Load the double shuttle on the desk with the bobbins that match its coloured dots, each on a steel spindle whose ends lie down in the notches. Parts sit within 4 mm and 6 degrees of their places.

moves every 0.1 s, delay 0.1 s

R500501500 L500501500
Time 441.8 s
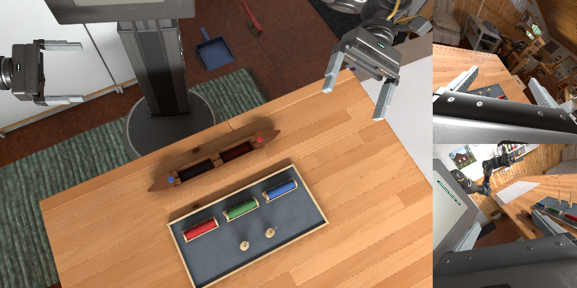C568 R433645349597517515511520403110e311657362 L569627318463519409412462528110e596659423

B502500505
B508500518
L501501500 B516501536
B523501552
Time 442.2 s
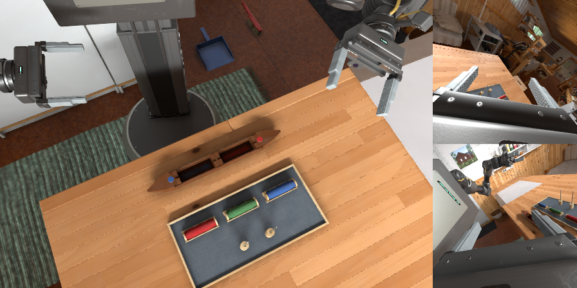C568 R435645347597517518514519403110e312657358 L572626321466519408411462525110e596659425

L503504498 B528501560
R503502498 B530502564
B530502565
L500500502 B526501558
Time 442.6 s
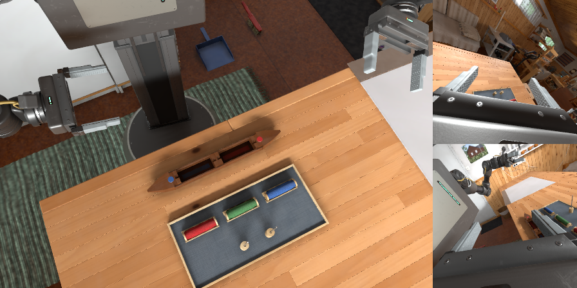C568 R454645333592517535532520407110e329657325 L593627333484519403408462508110e597659440

B521501545
B514501532
R498501501 L498500500 B506500514
R497501501 L497500499
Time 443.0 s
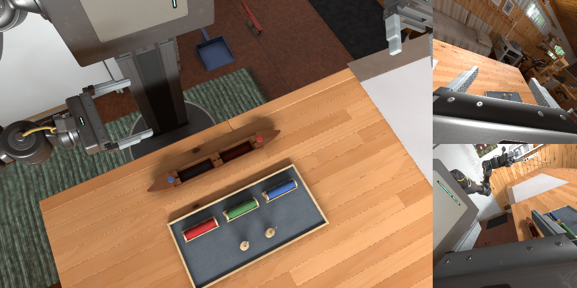C568 R467645327587517546543520412110e347657300 L605627344496519402408462497110e595659453

hold
hold
hold
R501501499
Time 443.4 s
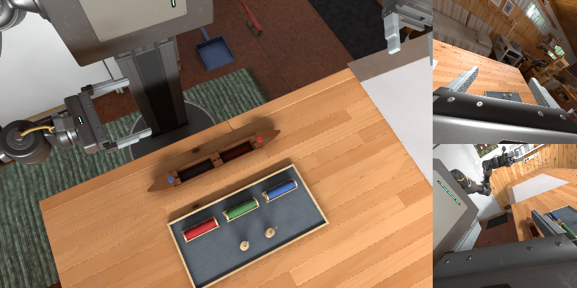C568 R466645328587517546543519412110e347657300 L604627344496519402408462497110e595659453

hold
hold
L499500501
hold
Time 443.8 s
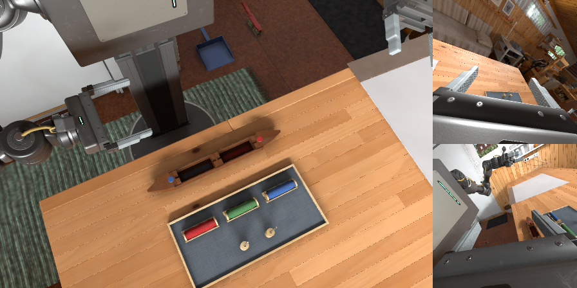C568 R466645328587517546543520412110e347657300 L604627344496519402408462497110e595659453

hold
R503506496499500501460 L499506495501500500460
R505512491498500503460 L497511488503500499460
R510521482496499505460 L495519477505499498460
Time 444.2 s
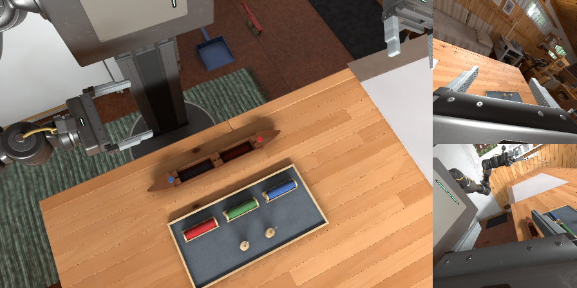C568 R467646327587519546543519412109e347657299 L604628342496520402408462496110e595659452

R515529474494499506460 L494526467507499497500
R518536468493499508460 L491531460508499497460
R520540465492499510467 L489534458509499497466
R520540465491499510500 L485534459509499497500e515488465
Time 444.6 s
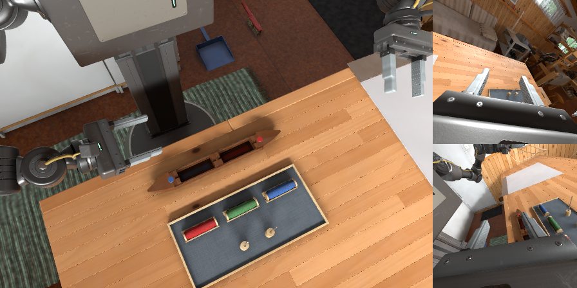C568 R473659315583531545543516411070e355659295 L600639328498530405406467492059e600653447

R519540465491500509500 L481532460508499497500e510501453
R519540465491500509500 L476531460508499497500e505509445
R519540465492499510500 L473530460509499497500e501512440
R520539464492499510500 L469528462509499497500
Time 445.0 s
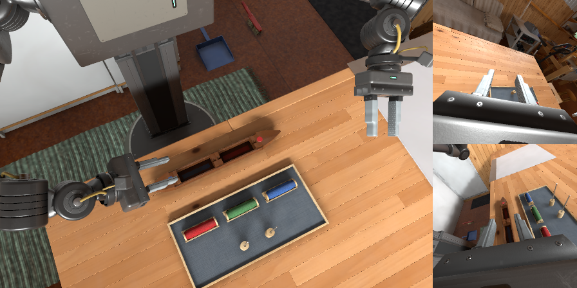C568 R482676300578547542542510410040e368658288 L592652311501542409405472486046e604653429

R520539464491500510500 L465526465509499497500
R519539464491500510500 L461525468509499496500e493500440
R518540465491499510500 L459523471509499496500e496487444
R517542469491499509500 L457522475509499497500e497476446
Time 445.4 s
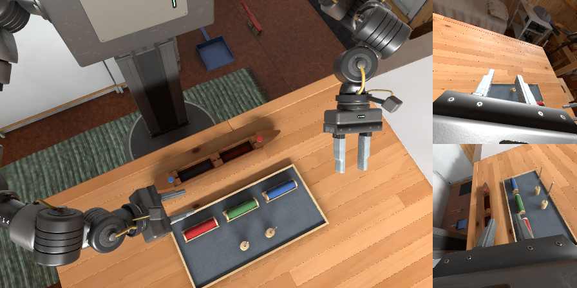C568 R490692285569562537543506410040e383656283 L576663296504553416404479482046e601658403

R517546475491500509500 L454522479509499497500e494470443
R513547486492500508500 L451521485510499497500e489464438
R509545495494500506500 L449520489512499496500e483456432
R504534500496501504500 L450521491513499496500e476447432
